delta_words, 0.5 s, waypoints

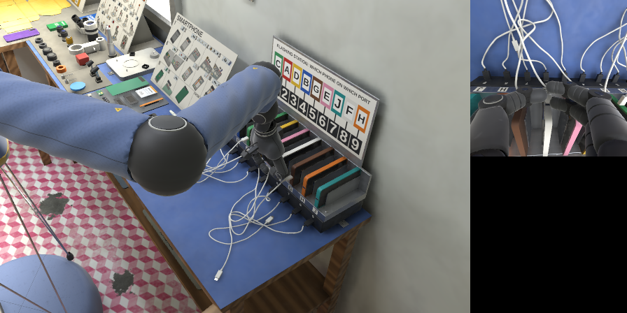R 118 888 955, 15 97 20, -57 -8 82, 0, tips 0 -14 159, 15 5 160, -15 13 161. Base. Camera 1001, 1 66 75, 100 -1 0

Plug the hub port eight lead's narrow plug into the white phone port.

R right 5 down 3 away 4 tipaway 0 close 1t500509495i500494496m500492495 B500500499
